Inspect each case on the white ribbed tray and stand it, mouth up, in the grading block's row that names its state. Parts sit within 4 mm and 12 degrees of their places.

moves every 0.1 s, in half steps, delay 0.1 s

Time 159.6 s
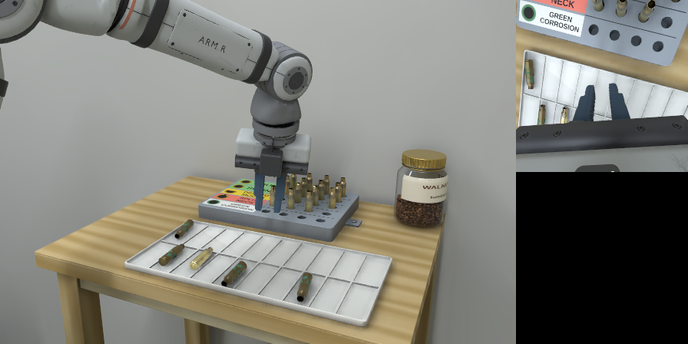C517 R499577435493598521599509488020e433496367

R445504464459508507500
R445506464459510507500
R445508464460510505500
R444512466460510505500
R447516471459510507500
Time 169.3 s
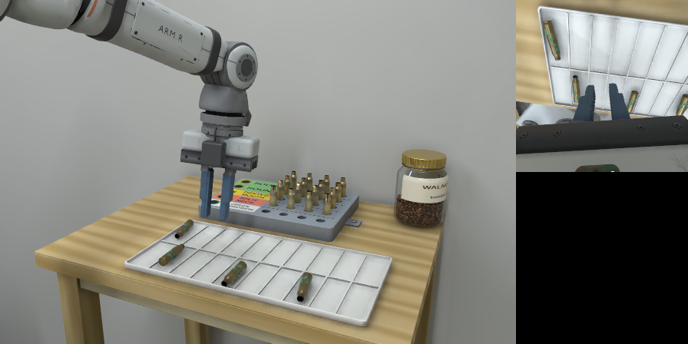C517 R477578427489598486597508475019e425494367

R436520485459508507500
R449524488459510507500
R463524491462510505500
R479522495466508506500
R488518497470506505500
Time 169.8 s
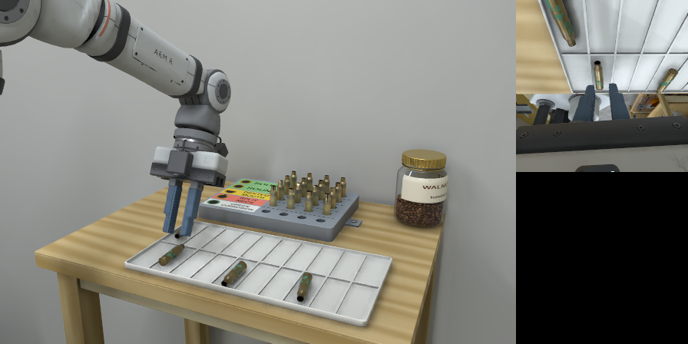C517 R463583423482587455594502465019e426497377

R496510499483504504500
R500504500494502501500
hold
hold
R500508502
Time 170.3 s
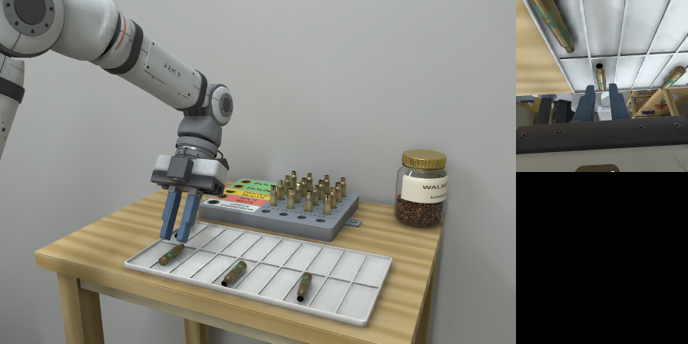C517 R463585423479581446593499463019e429500383

R500516500
R500520500
R500520500
R500514500
R500508500
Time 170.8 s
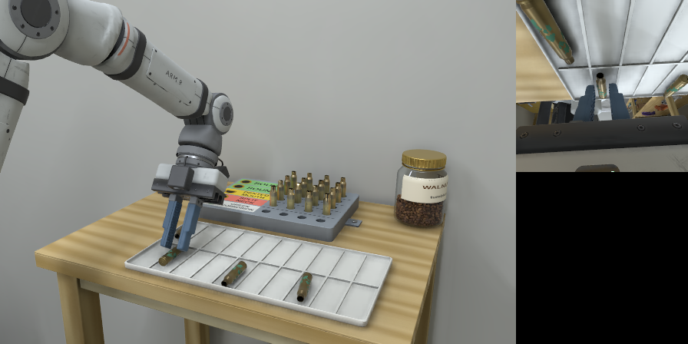C517 R463589423479581446593499463019e430501384

hold
hold
R500500500500500500490
hold
hold
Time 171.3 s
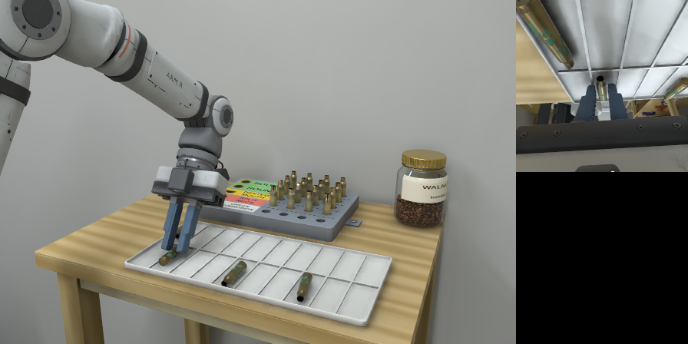C517 R463590423479581446593499463013e430501385

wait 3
R500490500506498499500
R502482500515496499500
R505472503526494496500
R511468507534492496500
R519462515540490495500
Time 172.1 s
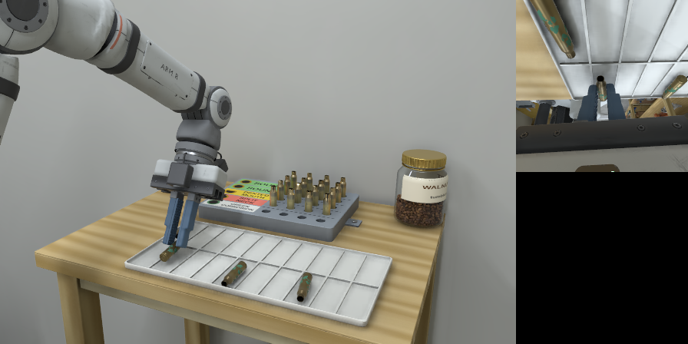C517 R463587424481586453594502465012e428498380

R530460520540490495500
R539464526540490495500
R544470529538490495500
R546474531539492493500
R547478534541492493500
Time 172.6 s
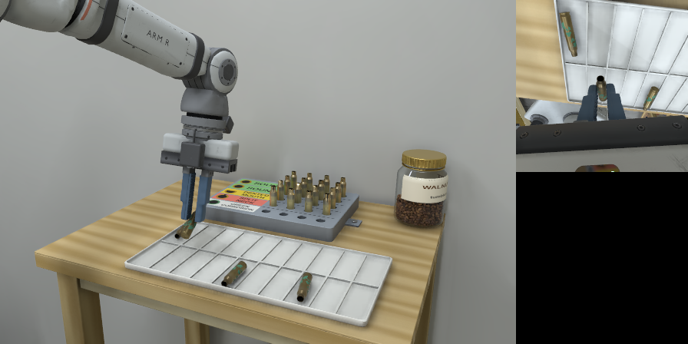C517 R471578429488598485597508476012e423494368

R547484536540490495500
R549488536540490495500
R548492538540490495500
R547494538541490493500
R547498538539490493500
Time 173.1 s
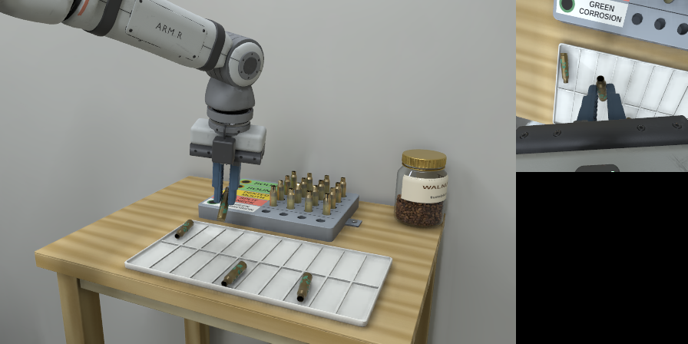C517 R483574438492598519599511487012e424493364

R546500540538492495500
R543502543540492495500
R541506545540490495500
R535508543541490493500
R527510541540490495500
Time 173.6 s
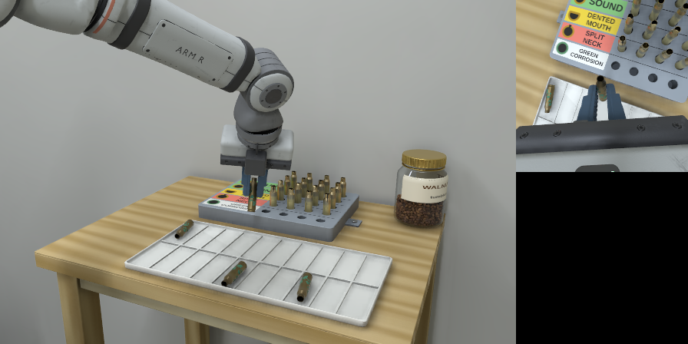C517 R495575449493586551600508499012e429495365

R518512535540490495500
R513510530540490495500
R508508520536492494500
R503506515530494495500
R498502508517496498500
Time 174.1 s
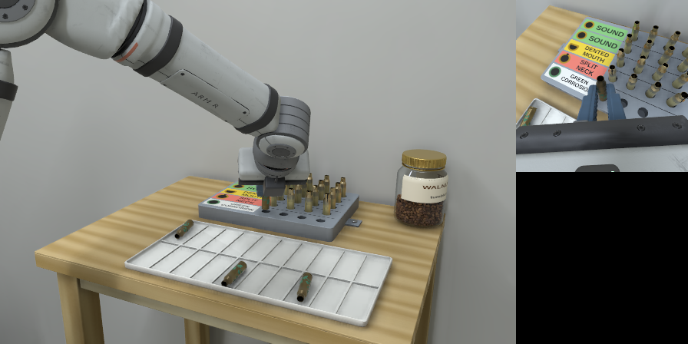C517 R500578457491564576600502510012e436497367

R499500504506498499500
R500498500
hold
hold
R498504500
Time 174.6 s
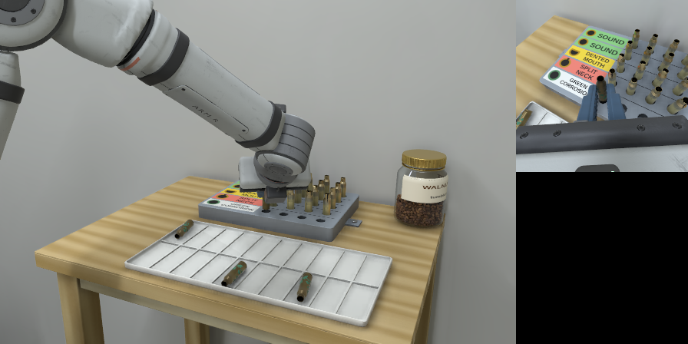C517 R500578458491558581599500511012e437497367

R498508500
R500512500
R500512500
R500512500
R500510500
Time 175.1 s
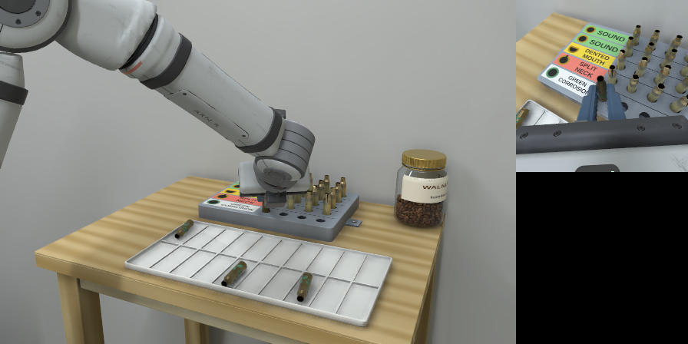C517 R500580458491558581599500511012e438498368

R500510500
R498512500
R498512500
R500510500
R500508500
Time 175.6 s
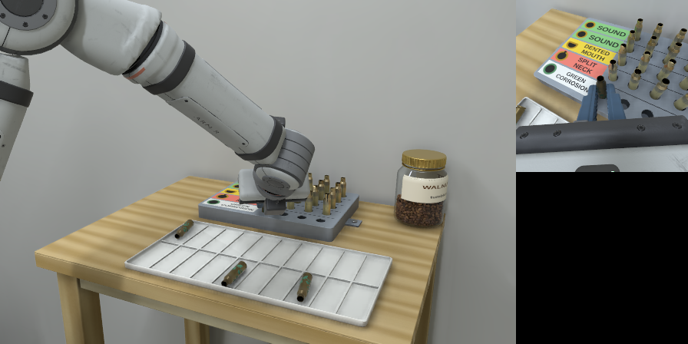C517 R499583458491558581599500511012e439498368

R500506498500500500510
R500502498500500500507
R500500500
hold
hold
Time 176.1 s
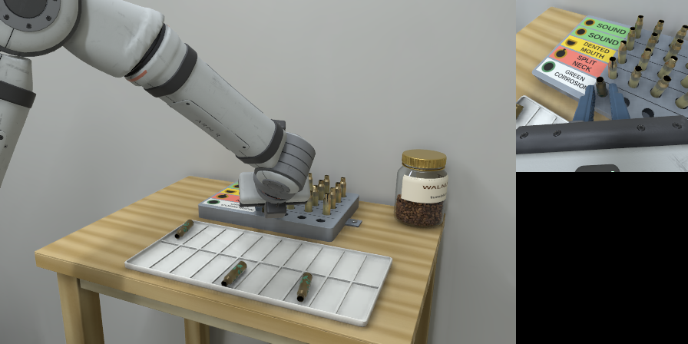C517 R499584458491558581599500511019e440499369

hold
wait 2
R498492489498502500500
R496484481494504501500
R483474469489510502500
R468472464483514504500
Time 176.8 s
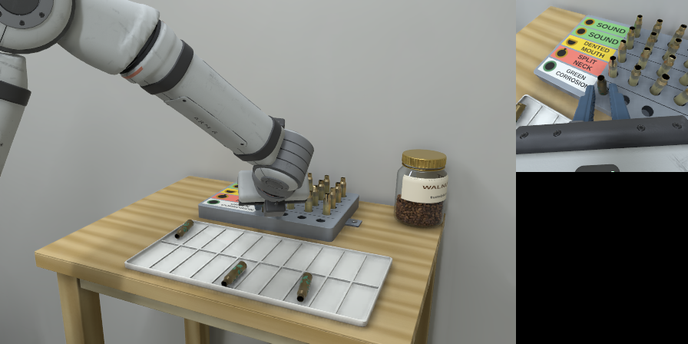C517 R499583457492559580599500510019e438498367

R441474463481516504500
R422480467479516503500
R406488473479516503500
R402498479478516505500
R409510485480516506500
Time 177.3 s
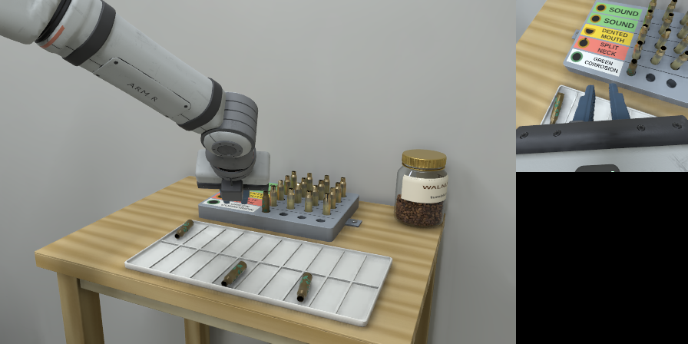C517 R484577448500572570600504496019e419492357

R420518491481516504500
R435526495481516504500
R453530497480516506500
R474530498480514506500
R490522500485512505500
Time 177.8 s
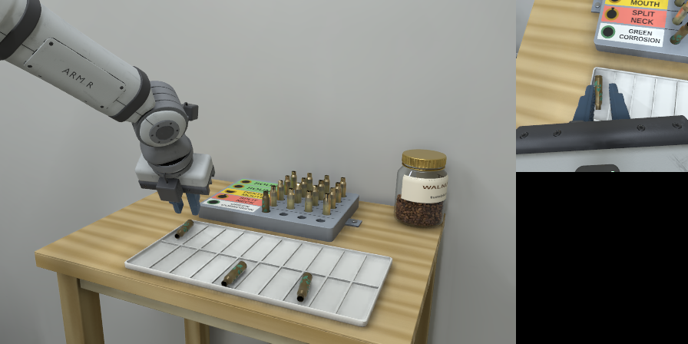C517 R465582446507583556598505481019e408490350

R496512499491508502500
hold
hold
hold
R502508500
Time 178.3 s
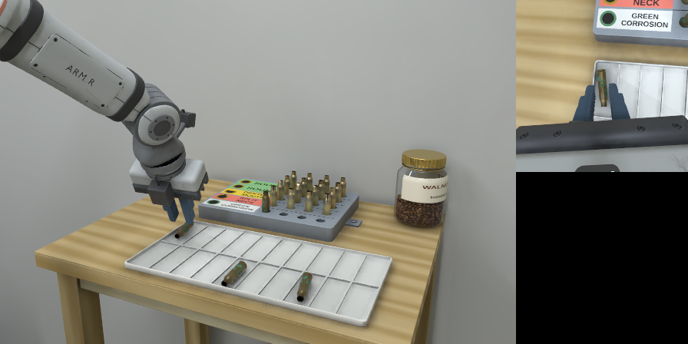C517 R463586446508587549597505475019e409490351

R500516500
R500520500
R498518500
R500514502
R500508502
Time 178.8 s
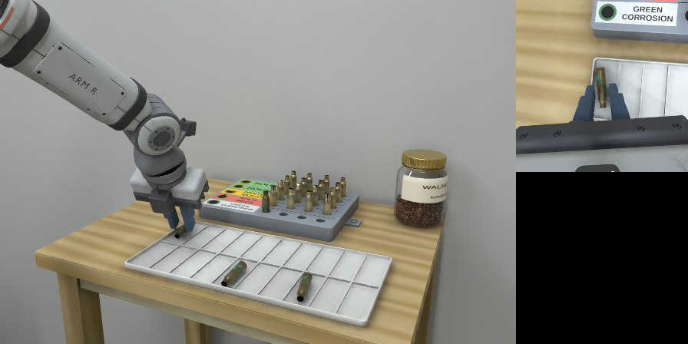C517 R463589446508587549597505475019e410490353

R500504500
hold
R500500500500500500490
R500500500
hold
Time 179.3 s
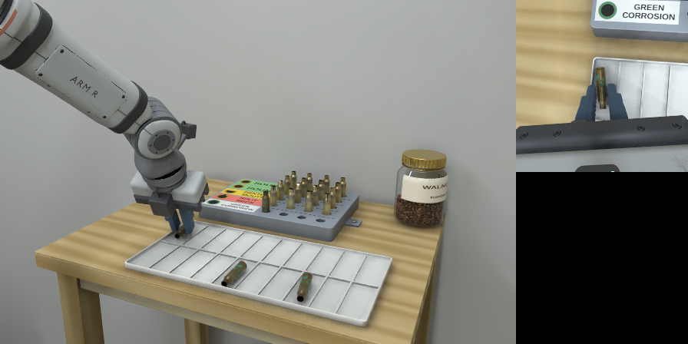C517 R463590446508587549597505475013e411491353

hold
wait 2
R500492500499504504500
R502482500496510509500
R504476499493518519500
R508476500490522526500
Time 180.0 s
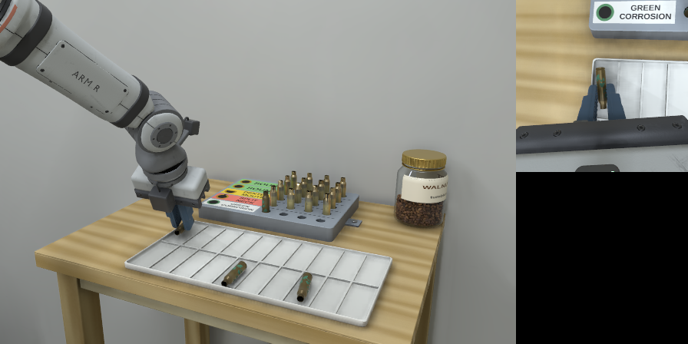C517 R463588446507588547595509470012e411491353

R513476499489524528500
R518472500489524528500
R523472499489526528500
R527474500489526530500
R529480499489526530500
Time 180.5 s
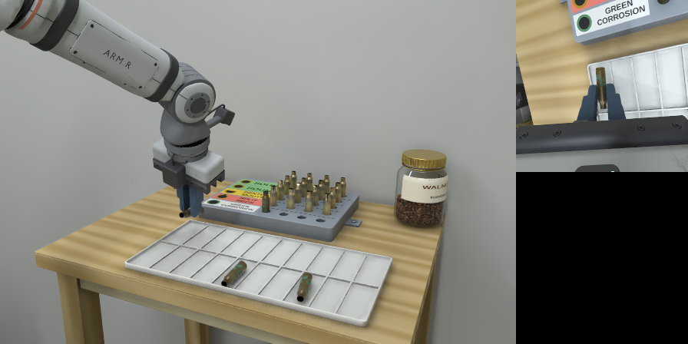C517 R468581445493592538581527448012e415491357

R531482499489524528500
R533484500489524528500
R535484500491526529500
R535486500491526529500
R535488500489526528500
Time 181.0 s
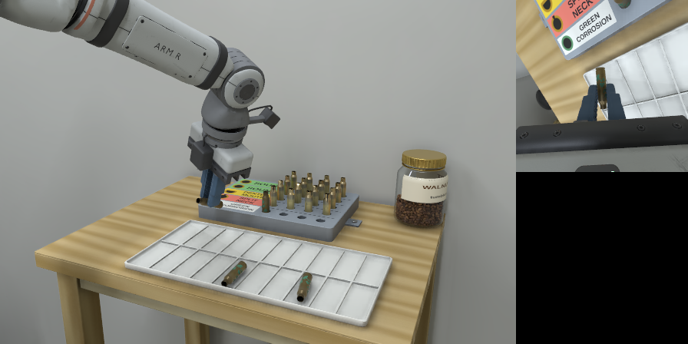C517 R476577445477592533558540429012e424493364

R536492502489524528500
R536494502489524528500
R536494502489526528500
R536494502489526528500
R536494502491526529500
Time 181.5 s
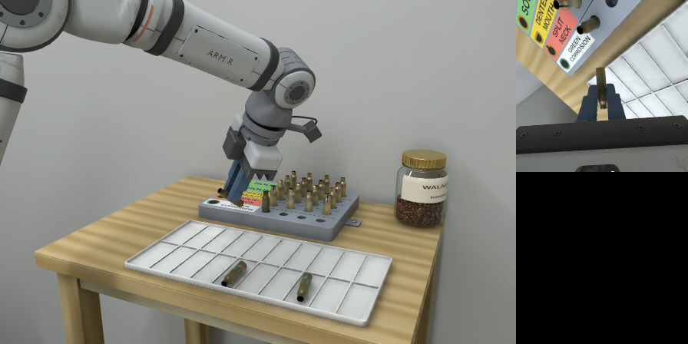C517 R485575446462587531529544415012e436498371

R536496504491524531500
R536498504489524530500
R536500504489526528500
R536500504489526528500
R535500506491526529500
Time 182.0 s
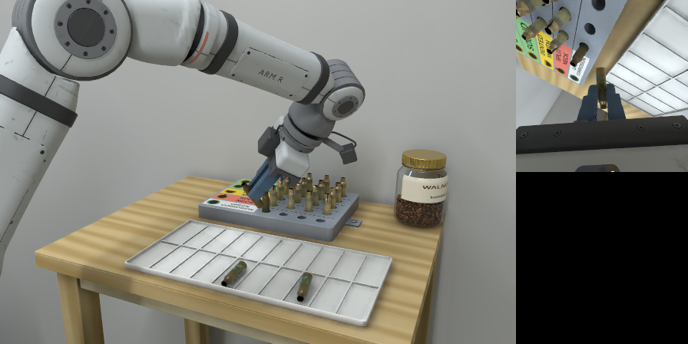C517 R495574447448578534498539408012e449505376

R537502511489524528500
R537504511489524528500
R534506512489526528500
R532508514491526529500
R527508517491526529500
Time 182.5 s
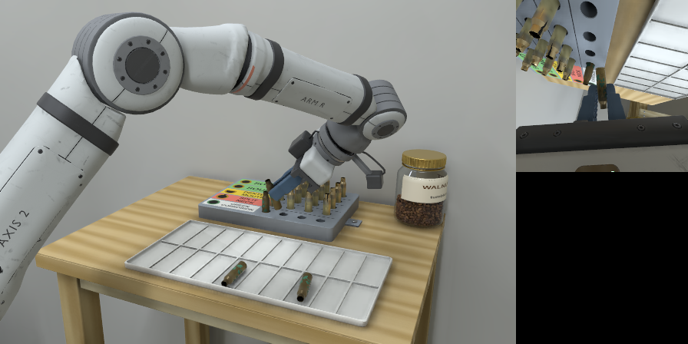C517 R504575449437567540468525409012e461514380

R523510518489526528500
R514510518489526528500
R506510516491524529500
R501506513492522527500
R500506508493518521500
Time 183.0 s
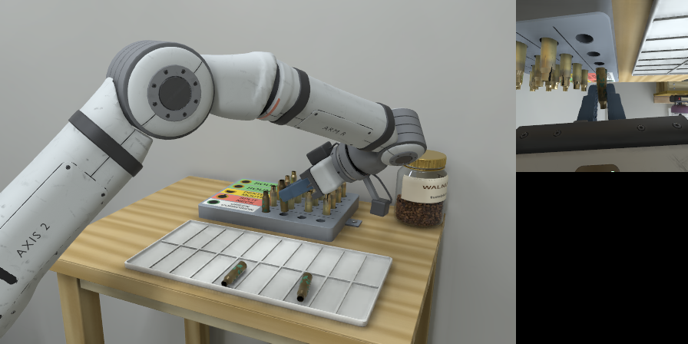C517 R508577454432554549445506417012e469521382

R501502504495512511500
hold
R500498500
hold
R498500500
R498504500
R498508500
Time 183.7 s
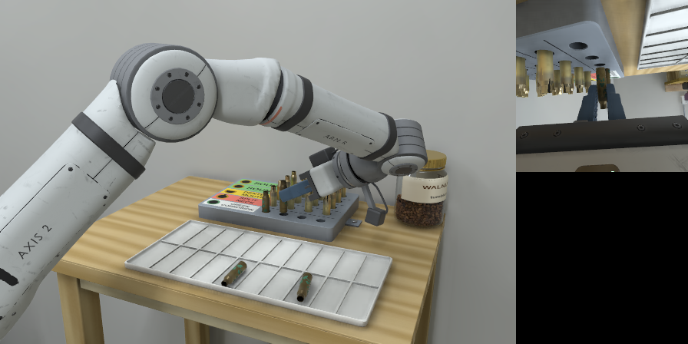C517 R508578455432550553439500421012e470521382

R500512500
R500512500
R500512500
R500510500
R500510500
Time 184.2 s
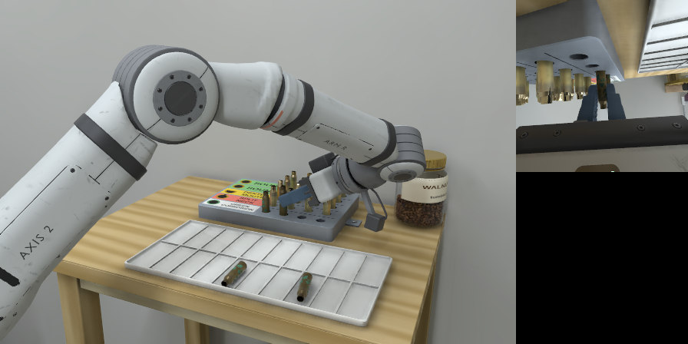C517 R508581455432550553439500421012e470522382

R500510500
R498512500
R498512500
R500508500
R500506500500500500507
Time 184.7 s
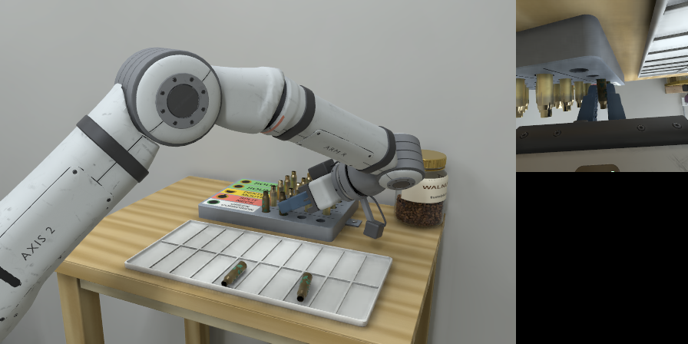C517 R508584455432550553439500421012e471523382

hold
hold
hold
hold
hold
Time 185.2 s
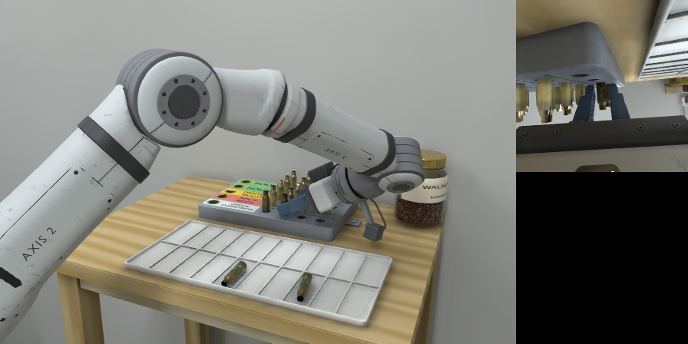C517 R508585455432550553439500421019e471523382

hold
hold
R505494495501496496500
R509488488502492492500
R510484482504486482500
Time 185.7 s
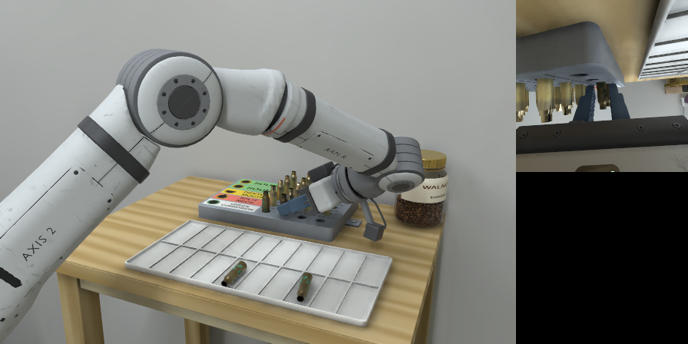C517 R508584454431551552440500420019e471523382

R509484480506478473500
R506482475507474469500
R502482467507474469500
R497482460509474469500
R492486457510474467500
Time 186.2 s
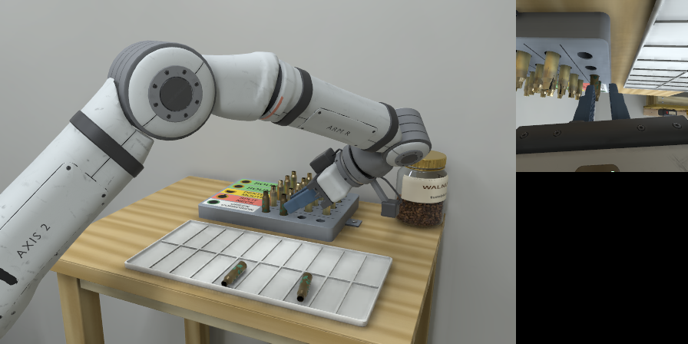C517 R510580448435563543457516411019e469520381

R489490458508474467500
R485490459505474468500
R483492459507474469500
R483494461507474469500
R481494460508476467500
